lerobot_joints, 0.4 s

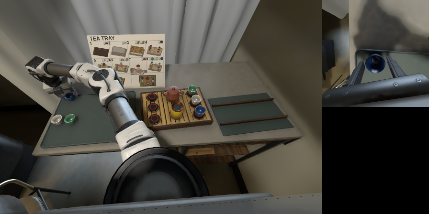R joints -20 89 -96 49 -93 79 -128, 756 491 40, 13 6 -99, 32 -95 -1, 60. Torso joints 625. Base. Camera 242 -5 606, 58 -4 -82, -6 -100 0
{"j1.pos": -20.0, "j2.pos": 88.8, "j3.pos": -96.3, "j4.pos": 49.1, "j5.pos": -92.6, "j6.pos": 78.9, "j7.pos": -128.5, "grip.pos": 55, "t1.pos": 624.9, "forward.pos": 0.0, "left.pos": 0.0, "turn_left.pos": 0.0}

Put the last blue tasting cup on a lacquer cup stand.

{"j1.pos": -19.9, "j2.pos": 88.9, "j3.pos": -96.3, "j4.pos": 49.2, "j5.pos": -92.6, "j6.pos": 78.9, "j7.pos": -128.4, "grip.pos": 39, "t1.pos": 624.9, "forward.pos": 0.0, "left.pos": -0.1, "turn_left.pos": 0.0}
